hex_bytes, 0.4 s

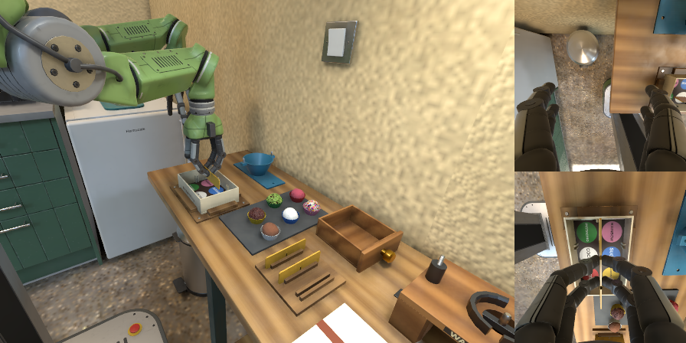R -127 302 616, 0 100 0, 82 0 57, 0, tips 18 -6 146, 18 8 146, -18 7 147, -18 -6 146. L -249 231 871, 1 100 0, 56 -1 -83, 126, tips 18 74 147, 18 -74 147, -18 -74 147, -18 74 147. Base. Camera 388, 1 45 89, 100 -3 0

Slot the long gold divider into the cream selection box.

8067EF8F08047FE7E3FFF800800800800800800800800800800800800800800800800800800000800800800800800800800800800800800800800800800
